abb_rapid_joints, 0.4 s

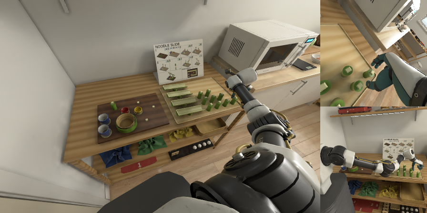R joints 15 61 59 28 -65 58, 361 -778 895, 0 1 -100, 23 -97 -1, 50, tips 15 14 125, 24 79 125, 6 79 125, -10 40 66, -21 39 60. Torso joints 352. Base. Head -29 47. Camera 77 -45 1450, 57 -32 -75, -48 -88 1
MoveAbsJ [15.3,60.8,59.3,27.8,-65.3,57.7], vmax, fine, tool0;
g_MoveTo 50.0;
Set_thumb [15.2,14.0,124.6];
Set_index [23.9,79.0,124.9];
Set_middle [6.0,78.9,125.2];
Set_ring [-9.8,40.5,65.6];
Set_little [-21.1,38.7,59.6];
Set_torso [351.9];
Set_base [0.0,0.0,0.0];
Set_head [-28.6,46.9];

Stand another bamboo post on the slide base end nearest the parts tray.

MoveAbsJ [21.9,58.9,51.2,24.1,-64.1,54.6], vmax, fine, tool0;
Set_thumb [15.2,13.6,124.6];
Set_index [23.8,79.4,124.9];
Set_middle [5.9,79.4,125.1];
Set_ring [-9.9,40.3,65.8];
Set_little [-20.8,38.6,59.7];
Set_base [0.0,-0.1,0.0];
